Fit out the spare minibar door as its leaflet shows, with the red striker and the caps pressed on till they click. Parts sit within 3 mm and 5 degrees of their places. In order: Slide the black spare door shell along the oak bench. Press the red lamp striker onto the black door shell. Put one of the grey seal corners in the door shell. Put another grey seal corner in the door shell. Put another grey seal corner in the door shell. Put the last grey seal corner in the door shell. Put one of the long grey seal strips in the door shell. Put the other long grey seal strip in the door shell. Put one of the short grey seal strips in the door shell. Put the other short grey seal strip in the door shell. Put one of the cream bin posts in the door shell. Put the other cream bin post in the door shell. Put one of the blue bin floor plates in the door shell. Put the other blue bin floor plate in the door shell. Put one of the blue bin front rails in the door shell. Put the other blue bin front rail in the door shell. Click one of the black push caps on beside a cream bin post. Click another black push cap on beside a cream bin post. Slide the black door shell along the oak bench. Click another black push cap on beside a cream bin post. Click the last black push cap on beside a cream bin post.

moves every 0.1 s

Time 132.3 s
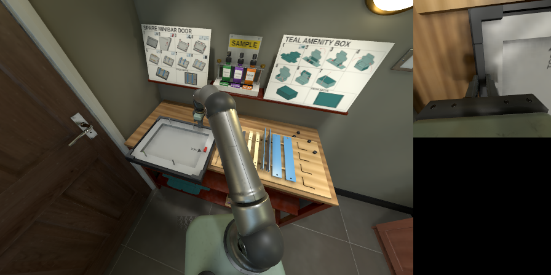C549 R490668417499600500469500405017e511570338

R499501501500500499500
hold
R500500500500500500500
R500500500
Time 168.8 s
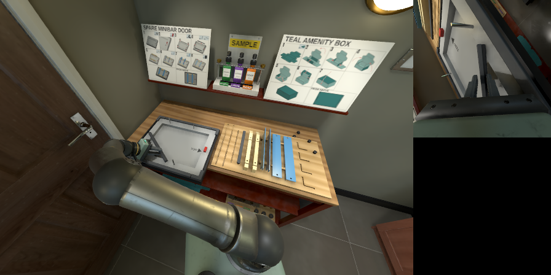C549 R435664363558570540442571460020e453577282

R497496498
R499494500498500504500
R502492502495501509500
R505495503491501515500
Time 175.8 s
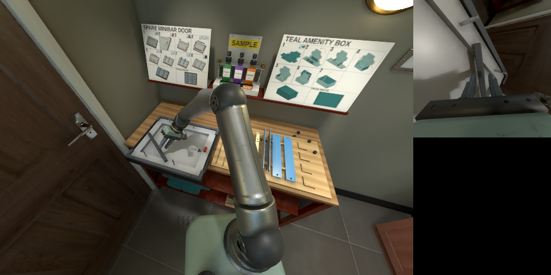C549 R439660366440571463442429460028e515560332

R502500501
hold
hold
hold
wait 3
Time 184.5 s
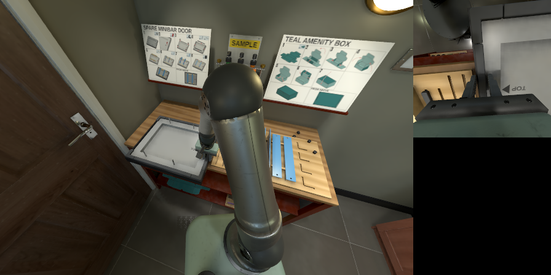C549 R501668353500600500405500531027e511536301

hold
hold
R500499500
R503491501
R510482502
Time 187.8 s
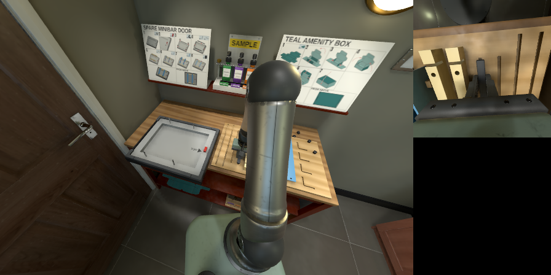C549 R548674360500600500405500530016e533539314

R500499500
R500493500
R499486500
R496478501
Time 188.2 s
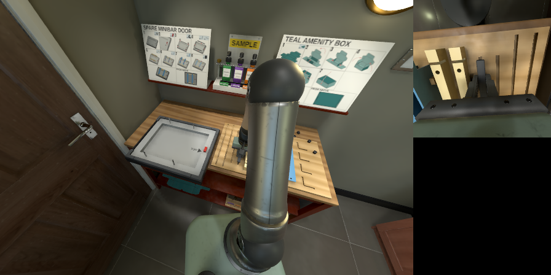C549 R548670360500600500405500531016e532538311

R490472501
R474468503
R456469506
R444475507
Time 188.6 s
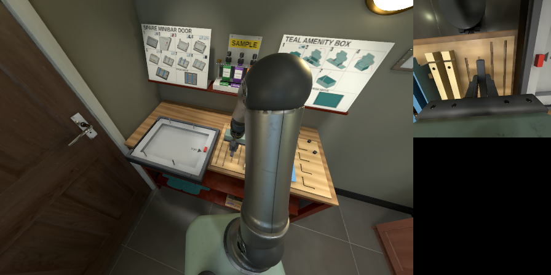C549 R534657362500600500405500531016e527532301

R439483507501500500500
R436489508
R435492508501500500500
R435495508
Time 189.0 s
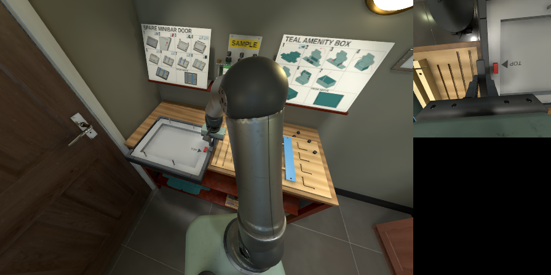C549 R505652365501600501405500531016e518532298

R435497508501500500500
R435499508e469511504
R435500508501500500500
R435500508
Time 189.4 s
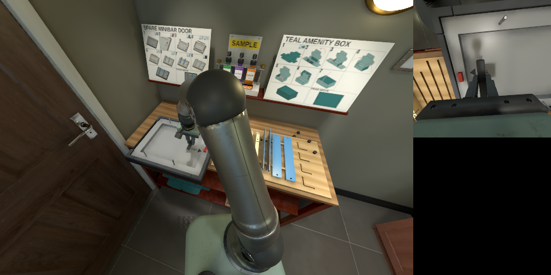C549 R476651369502600502405501531016e504538300

R436500508502500500500
R435500508
R435500508
R435501508501500500500
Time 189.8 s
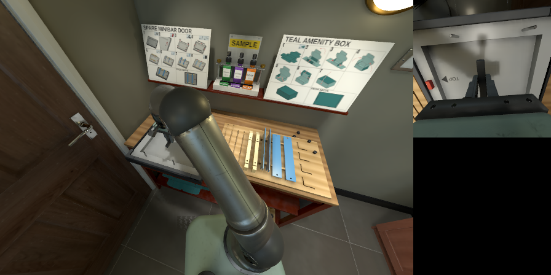C549 R447651372502600503405501531016e490547303

R435501508
R435503508
R436505508502500501500
R440508507
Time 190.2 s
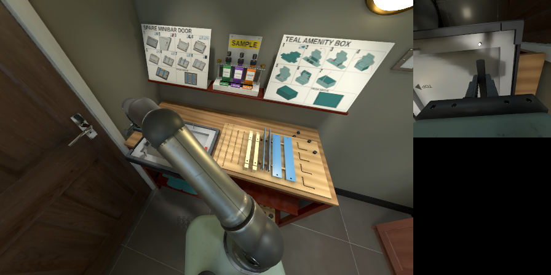C549 R422653375502600504405501532016e475563308

R448509507
R459513506
R469515504
R482514503501500500500
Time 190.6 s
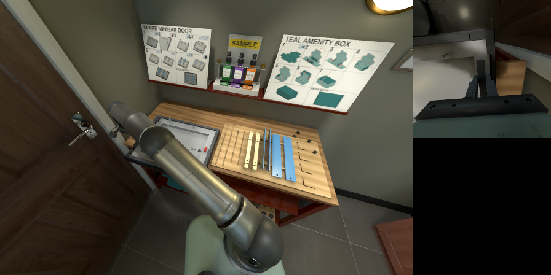C549 R402659378502600505405500531016e465583313

R492512502
R497506501
hold
hold
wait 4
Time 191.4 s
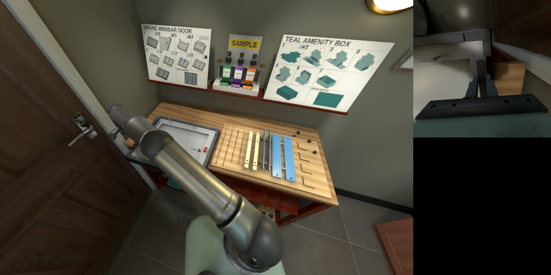C549 R400661378502600506405500532016e464587314

R494503502
R489506504
R491508504
R495507502
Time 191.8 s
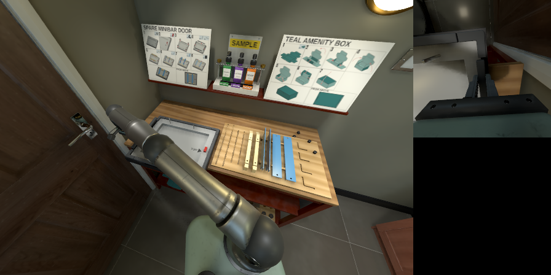C549 R397664379502600506405500532016e463595316

R497505501
R499504500
R500503500
R499503500
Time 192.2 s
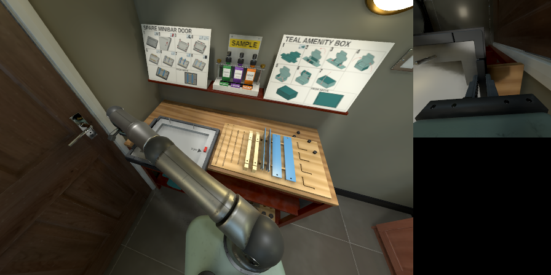C549 R396665380502600506405500532016e462597317

R499503500
R500503499
R500503499499500500500
R500502499498500501500
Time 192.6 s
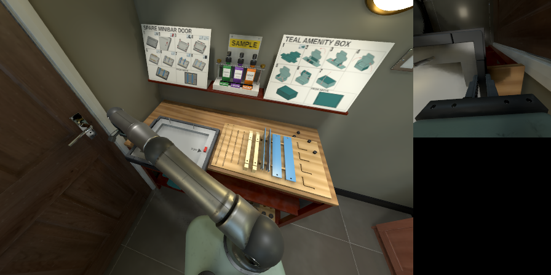C549 R396667379502600505405500531016e462598317

R500502500498500501500
R500500500498500501500
R500501501
R501501501498500500500
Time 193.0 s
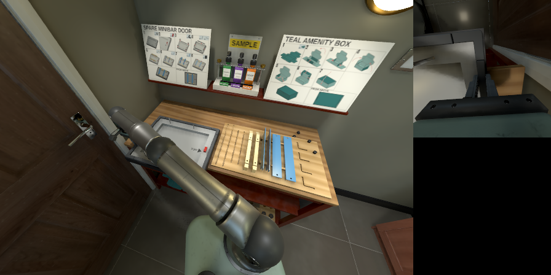C549 R396668379501600502405500531016e463600318

R500501500
R500501500499500500500
R500501500
hold
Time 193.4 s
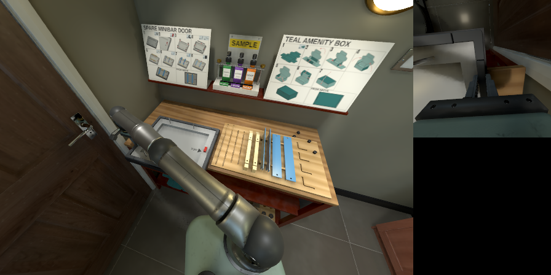C549 R396668379500600500405500531016e463603319

hold
R500500500500500500510
R500500500500500500509
hold
hold
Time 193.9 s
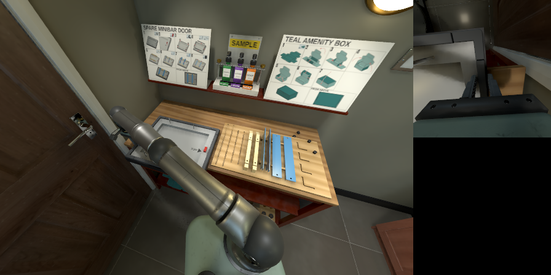C549 R396668379500600500405500531025e463603319

R502495500
R506485499
R515482499
R527487499
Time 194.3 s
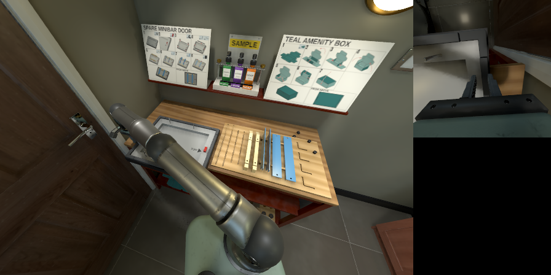C549 R400663379500600500405500531025e465593318

R536492498
R544493497
R555495496
R563496495
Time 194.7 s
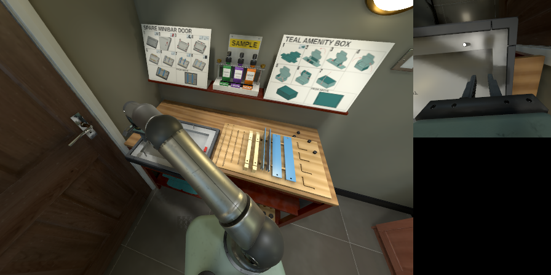C549 R419660378500600500405500531025e474569313

R565497495e529459490
R565499495499500500507e529466491
R565499495
R565499496
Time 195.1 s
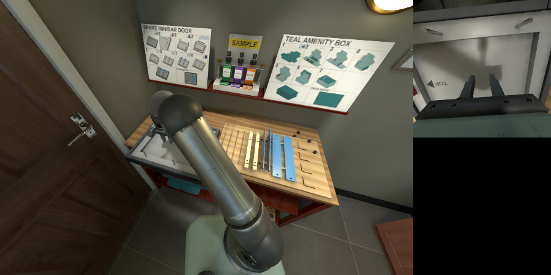C549 R445659376499600500405499531033e488553310

R564500496500500499500
R564500495
R564500495
R565500495
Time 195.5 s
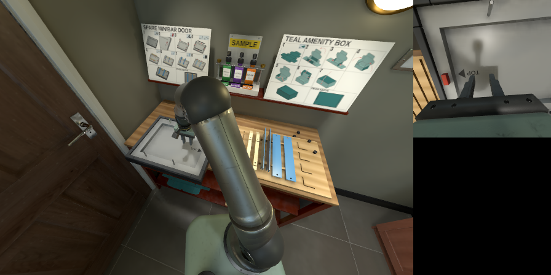C549 R477659374500600500405500531032e501543308

R565500496
R564500496
R564500496
R564500495
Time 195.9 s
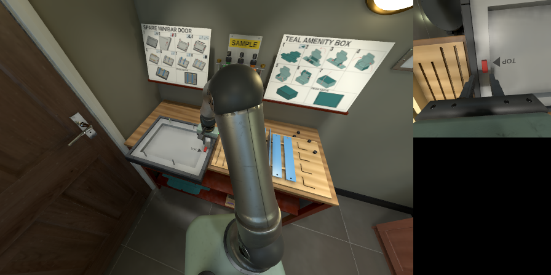C549 R506659372500600500405500531032e515538307

R564500495
R564500496
R564500496
R561500496
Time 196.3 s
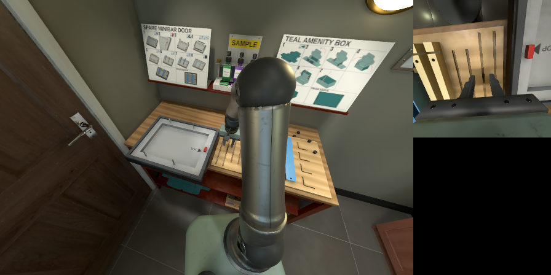C549 R531659370500600500405500531032e527535307

R556500496
R548500497
R539500498
R528500498
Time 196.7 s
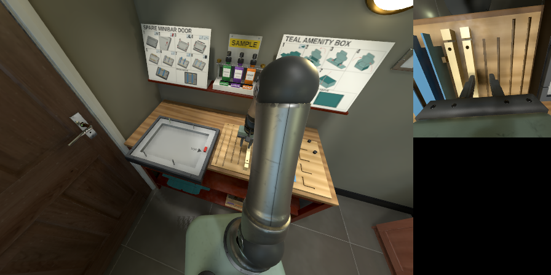C549 R554659368500600500405500531032e536536308

R519500498
R511500499
R505500500
hold
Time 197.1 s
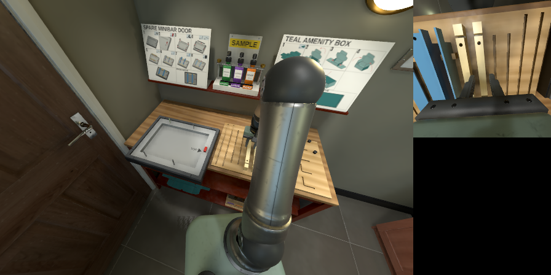C549 R562659368500600500405500531032e539536309

hold
hold
hold
R500510500
R500521500
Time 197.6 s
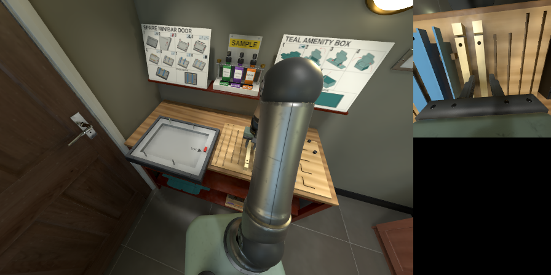C549 R562662368500600500405500531032e539537310

R500523500
R499519500500499500500
R499514500
R500509500500500500493
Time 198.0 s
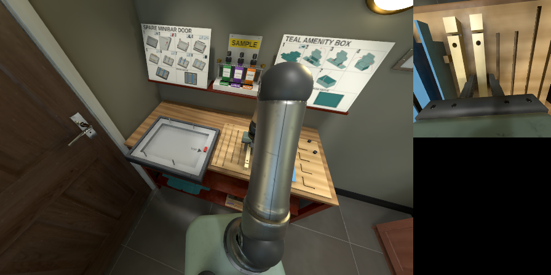C549 R562670368500600500405500530030e540540315

R500504500
R500501500500500500475
hold
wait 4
R500499500
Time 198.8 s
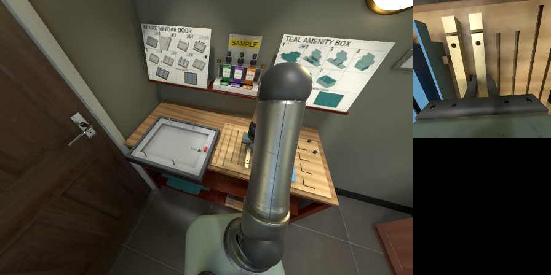C549 R562671368500600500405500531019e540541316

R500494500
R500487500
R497478502500501500500
R491473504500503500500
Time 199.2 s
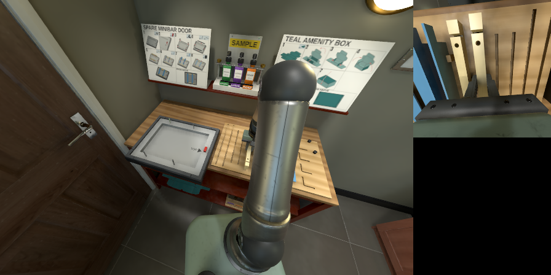C549 R562665368500600500405500531019e539538312

R475470510500508500500
R461471517500513500500
R451477522500517500500
R446484525500521500500
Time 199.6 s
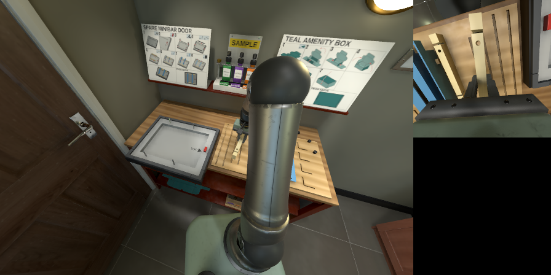C549 R546653375500600500413500548019e530536308

R443490526500524500500e467508507
R442493525500525500500
R442495525501526500500
R443497526501527500500
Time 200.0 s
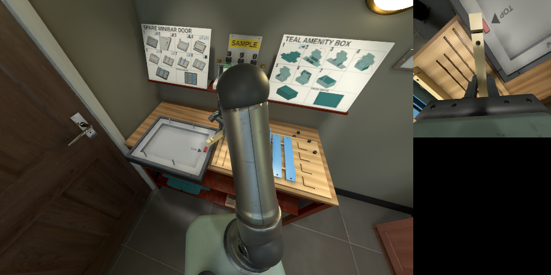C549 R524649385500600499433501574019e516540311

R443499526500528500500
R442500526500529500500
R443500525501528500500
R443500525501527501500
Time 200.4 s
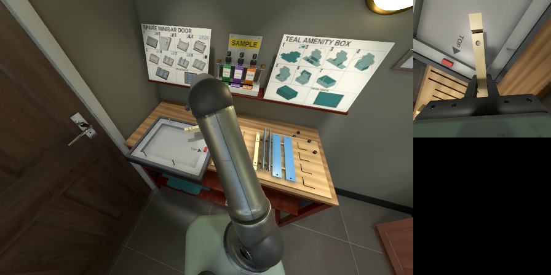C549 R498649396501600499471501596019e501550317

R443500526501526501500
R444500525501524500500
R448500523500521500500
R454500520500518500500
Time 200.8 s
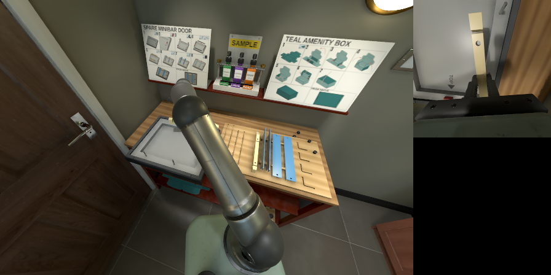C549 R473649407500600499510500600019e489566324

R463501517501514500500
R470500513501510501500
R480499510500506501500
R487500507500504500500
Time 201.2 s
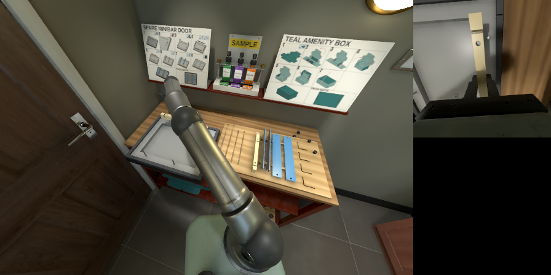C549 R456649415500600499530501596019e485579330

hold
R499500501
hold
hold
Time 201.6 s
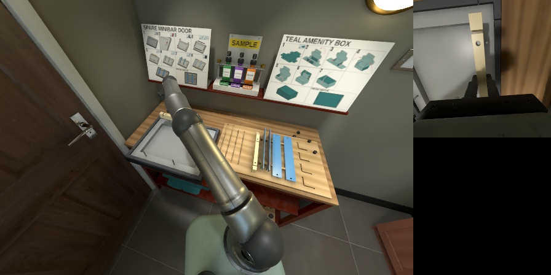C549 R455649416500600500531500595019e485581331

hold
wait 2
R502501506
R503503511
R504505511
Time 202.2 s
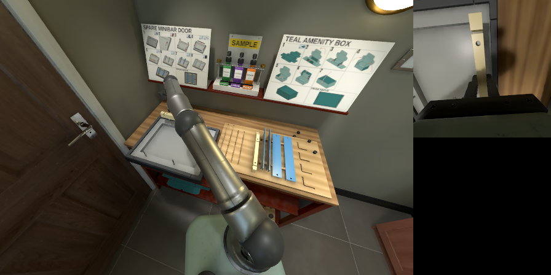C549 R455650419500600500531500595019e486584334

R502505506
R501504504
R500505502
R499504501
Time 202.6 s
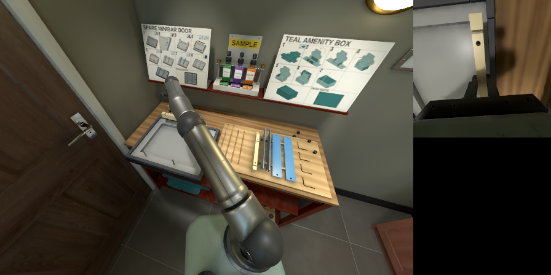C549 R456652420500600499531500595019e487587336

R499501500
R499503500
R499505500
hold
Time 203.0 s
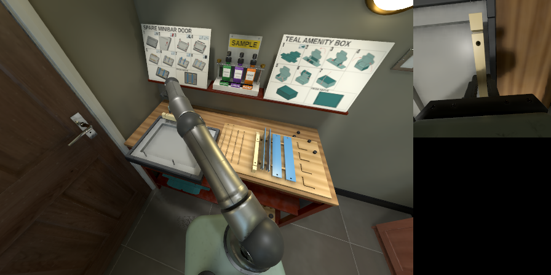C549 R456653420501600500531500595019e487588336

hold
hold
R500496500
R500493500500500500500
R500493500
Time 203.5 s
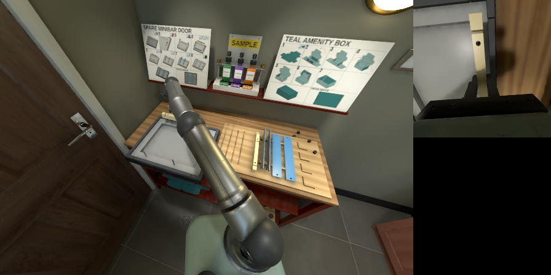C549 R456652420501600500531500595019e487587336

R500497501500500501500
hold
R500501500
R500503500
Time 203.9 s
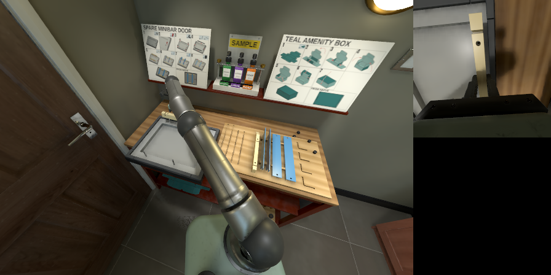C549 R456651420500600500531500595019e488587336

R500503500
R500504500
R500504500
R500504500
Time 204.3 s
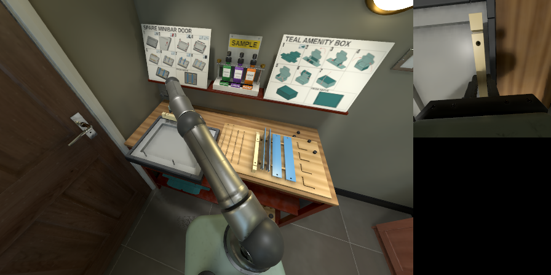C549 R456653420500600500531501595019e488587336

hold
hold
hold
R500504500
R500510500
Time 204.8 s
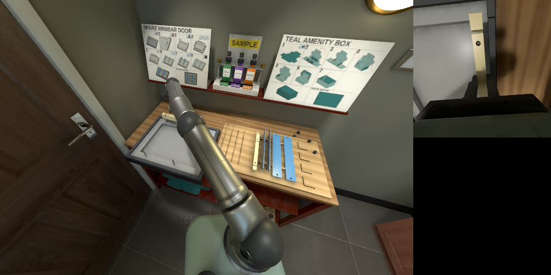C549 R456654420500600500531500595019e487587336

R500515500
R500516500
R500515500
R500513500
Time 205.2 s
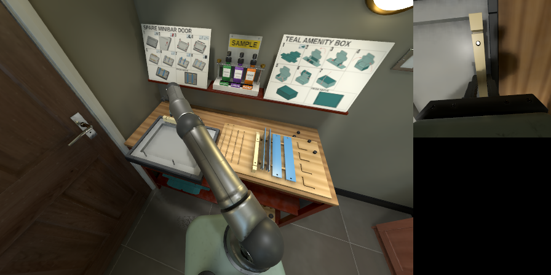C549 R456660420500600500531500595019e486590336

R500510500
R500508500500500500510
R500504501501500501507
R500500501
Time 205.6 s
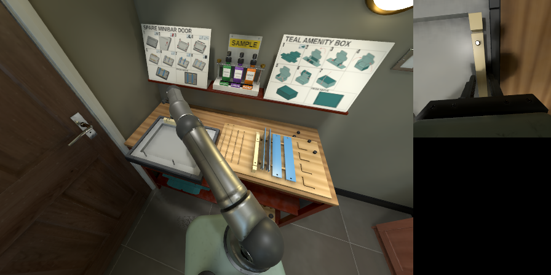C549 R456664420501600500531500595026e486591336

R500487500
R503478498500499500500
R520476491500495500500
R538480483500489500500
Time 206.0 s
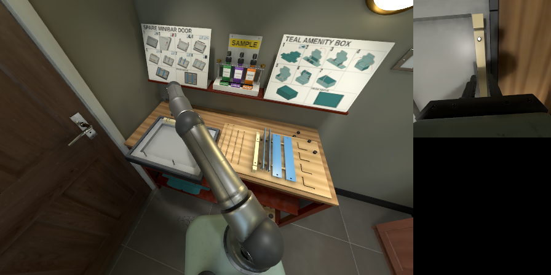C549 R458658419500600500529500596026e487583333

R549485476500484500500e510447476
R554493473500481500504e515452477
R556497473499479500500
R558499473499478499500
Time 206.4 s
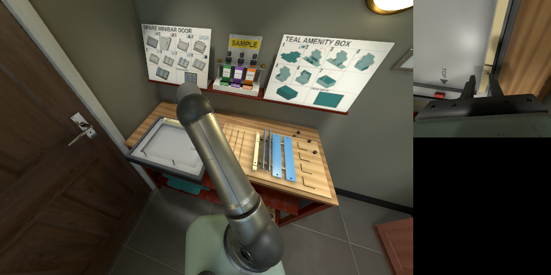C549 R483652407499600500500500600030e494561324

R557500473500476499500
R557500472500475500500
R557500473499475500500
R557500473499474499500
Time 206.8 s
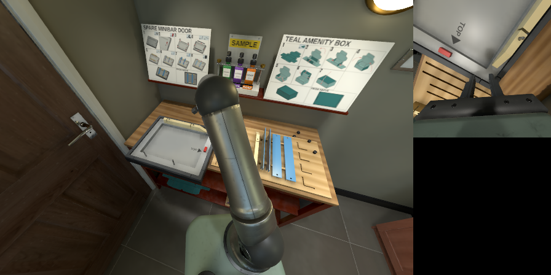C549 R509653395500600500463499593030e508547317

R557500473500474499500
R557500473500474500500
R557500473499475500500
R557501473499476499500
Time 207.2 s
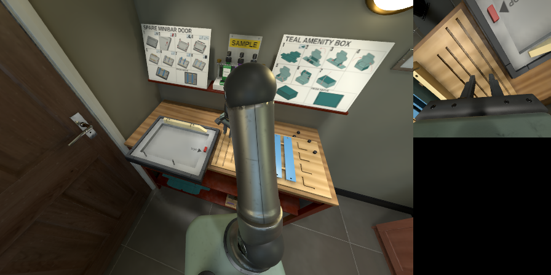C549 R534653383500600500430499571030e523539312

R556502473500477499500
R555503474500478500500
R551504476499481500500
R545505479499485500500
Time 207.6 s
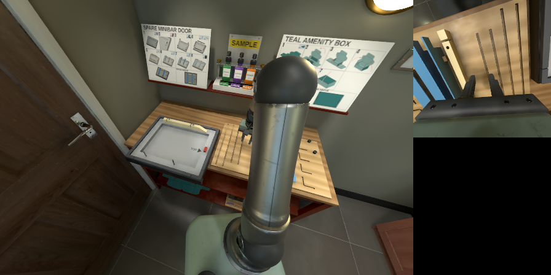C549 R558654371500600500410500544030e536535307

R536507483500488500500
R529509486500492499500
R518510491500495499500
R509509496500497500500
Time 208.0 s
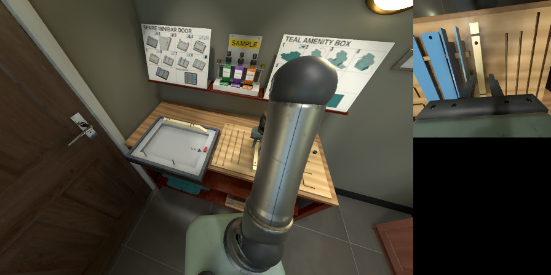C549 R571658365500600500405500532030e542535307

R504505498
hold
hold
hold
hold
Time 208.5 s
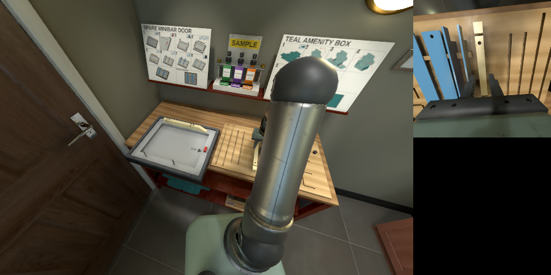C549 R572659364500600500405500531030e543536308

R499510500
R499521500
R500524500
R500520500
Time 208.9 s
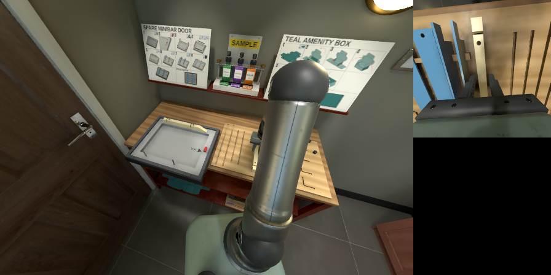C549 R572667364500600500405500531030e544539312

R500514500
R500508500500500500495
R500504500
hold
